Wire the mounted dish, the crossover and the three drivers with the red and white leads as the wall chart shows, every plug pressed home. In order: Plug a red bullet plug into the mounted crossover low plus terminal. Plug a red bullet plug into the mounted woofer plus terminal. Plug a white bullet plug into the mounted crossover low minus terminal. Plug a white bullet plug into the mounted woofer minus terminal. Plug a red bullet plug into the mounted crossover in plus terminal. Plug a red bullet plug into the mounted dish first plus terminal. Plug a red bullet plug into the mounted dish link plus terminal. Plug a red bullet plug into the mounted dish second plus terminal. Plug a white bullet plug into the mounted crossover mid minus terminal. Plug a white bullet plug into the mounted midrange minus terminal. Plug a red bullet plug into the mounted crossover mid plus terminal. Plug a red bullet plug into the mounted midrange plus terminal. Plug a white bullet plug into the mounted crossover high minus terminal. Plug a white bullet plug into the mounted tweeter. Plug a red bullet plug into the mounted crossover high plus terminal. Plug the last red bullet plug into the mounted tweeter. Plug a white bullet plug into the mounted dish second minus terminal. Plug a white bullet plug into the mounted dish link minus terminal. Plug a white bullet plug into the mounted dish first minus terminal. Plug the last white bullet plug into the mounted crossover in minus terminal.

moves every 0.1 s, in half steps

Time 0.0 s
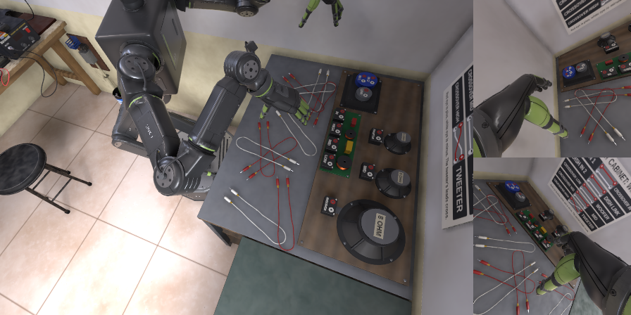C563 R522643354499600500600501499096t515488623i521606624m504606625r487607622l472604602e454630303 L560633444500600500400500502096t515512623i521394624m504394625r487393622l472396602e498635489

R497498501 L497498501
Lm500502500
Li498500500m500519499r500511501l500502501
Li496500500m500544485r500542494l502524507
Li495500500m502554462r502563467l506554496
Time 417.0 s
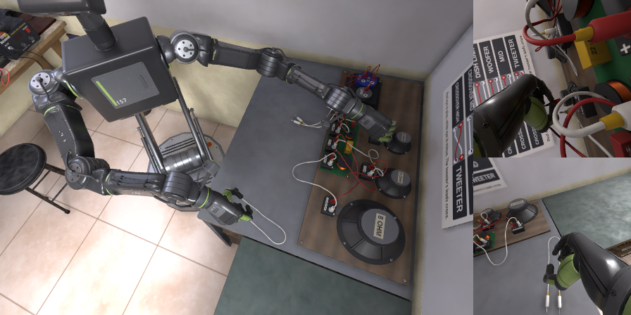C563 R493675300546576546555516418011t518528607i518565607m507544574r490540566l478539559e382646314 L617683363585549522472505596000t517465607i519445608m507456564r490457557l479459552e517660430

L496518500
L495512502
L495508502
L497506501
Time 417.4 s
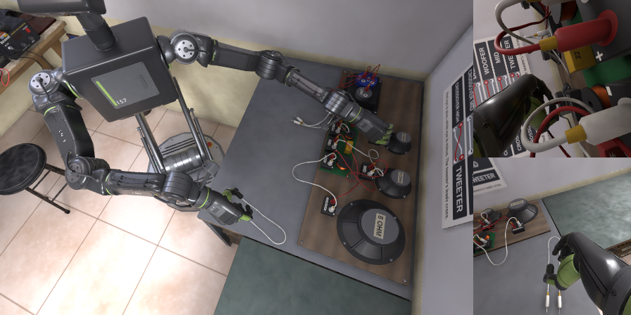C563 R493675300546576546555516418011t518528607i518565607m507544574r490540566l478539559e382646314 L616687363585548522472505596000t517465607i519445608m507456564r490457557l479459552e516662429

L497506501
L497504501
hold
hold
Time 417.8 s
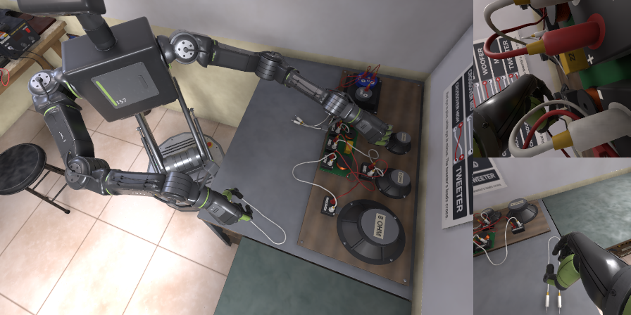C563 R493675300546576546555516418011t518528607i518565607m507544574r490540566l478539559e382646314 L617688363585548522472505596000t517465607i519445608m507456564r490457557l479459552e516662429

hold
L496502500t501494498i501506497m500500501
L492506499t502491496i502509495
L490510498t502487493i503513492
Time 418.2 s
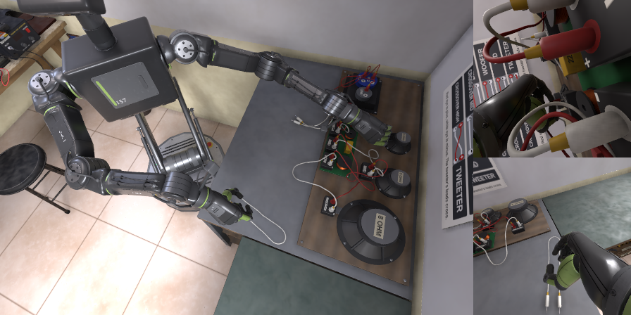C563 R493675300546576546555516418011t518528607i518565607m507544574r490540566l478539559e382646314 L616688363585548522472505596000t517465606i519445609m507456565r490457557l479459552e515663429

L491514501t503485491i503514490m500500499r500500499
L495518502t503483490i503516489l500499499
L497518501t504482489i504518488m500499499
L498522499m500499499
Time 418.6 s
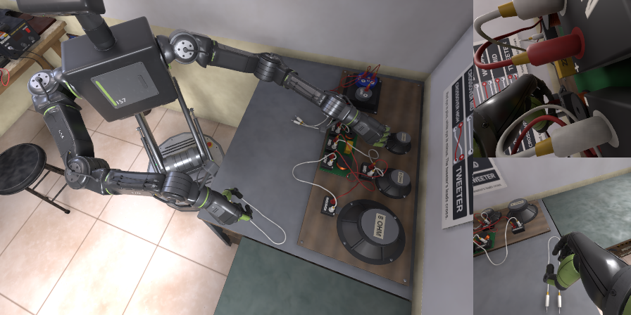C563 R492675300546576546555516418011t518528607i518565607m507544574r490540566l478539559e382646314 L616690363585548522472506596000t515464606i519445609m507455563r490457556l478458551e515664428

L498524499
L496526499
L494526500
L493526501
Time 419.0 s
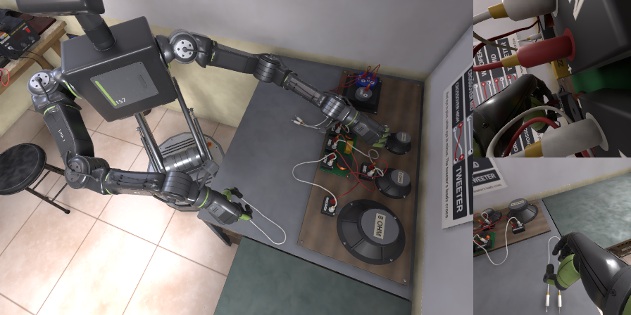C563 R492675300546576546555516418011t518528607i518565607m507544574r490540566l478539559e382646314 L616691363585548522472506596000t514464606i518445609m507455563r490457556l478458551e515664428

L494526504
L497526503
L498520499
hold
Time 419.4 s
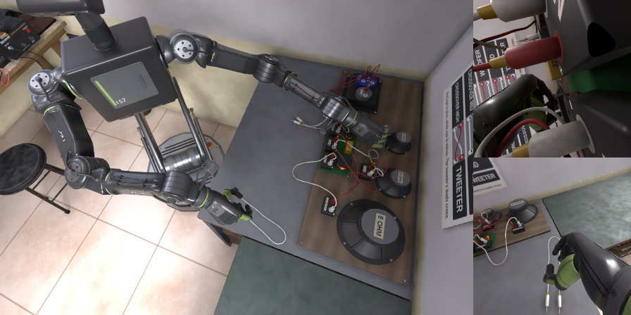C563 R492675300546576546555516418011t518528607i518565607m507544574r490540566l478539559e382646314 L616692363585548522472506596000t514464606i518445609m507455563r490457556l478458551e514665428

hold
hold
L497508501t506484491i504516488m500500501
L497498501t505491496i502508494m500501505r500500503l500501501
L497496501t504500500i500498498m500501506r500503505l501501504
